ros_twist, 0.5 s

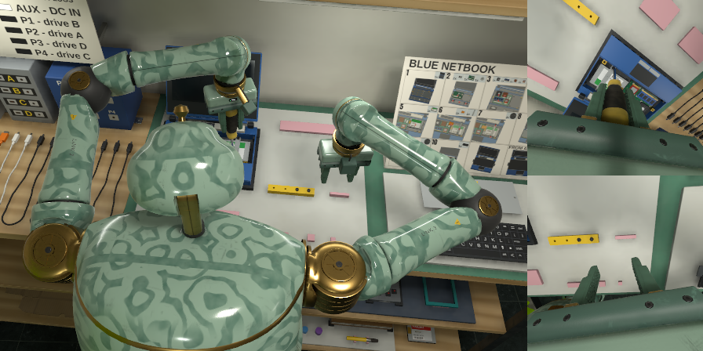R 419 -268 971, 6 2 -100, 17 -98 -1, 52. L 513 -8 1016, 1 0 -100, -37 93 0, 29. Base. Camera -246 -124 1842, 60 3 -80, 8 -100 3

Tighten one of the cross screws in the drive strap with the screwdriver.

right_twist: {linear: {x: 0.000, y: 0.000, z: 0.000}, angular: {x: 0.00, y: 0.00, z: 0.00}}
right_gripper: {position: 0.052}
left_twist: {linear: {x: -0.003, y: -0.009, z: -0.001}, angular: {x: -0.01, y: 0.01, z: 1.93}}
left_gripper: {position: 0.000}
cmd_vel: {linear: {x: 0.000, y: 0.000}, angular: {z: 0.000}}
